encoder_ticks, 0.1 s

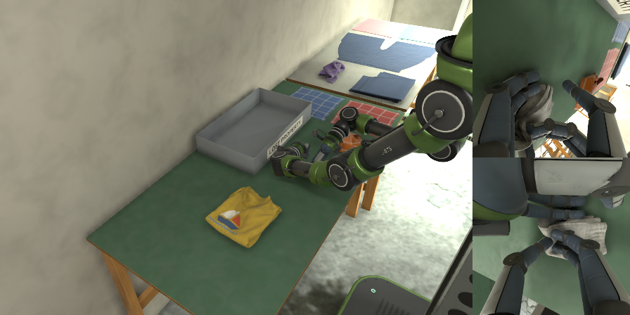R joints 7 -3 91 66 -87 66, 504 -111 53, 33 41 -85, 15 -91 -38, 0, tips 0 -6 145, 12 8 147, -12 7 147. L joints -20 29 37 91 -68 65, 564 -156 32, 2 -67 -74, -1 -75 67, 34, tips 0 27 146, 12 -26 146, -12 -24 146. Torso joints 698. Base. Camera 53 947 1004, 49 -61 -62, -80 -59 -4
2130,2017,3087,2799,1062,2801,0,0,-6,145,12,8,147,-12,7,147,1819,2373,2467,3086,1280,2791,34,0,27,146,12,-26,146,-12,-24,146,698,0,0,2048

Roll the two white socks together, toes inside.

2160,2029,3065,2821,1028,2780,0,0,6,140,12,-3,143,-12,-1,143,1818,2375,2462,3088,1280,2786,36,0,26,145,12,-25,147,-12,-29,148,697,0,0,2048
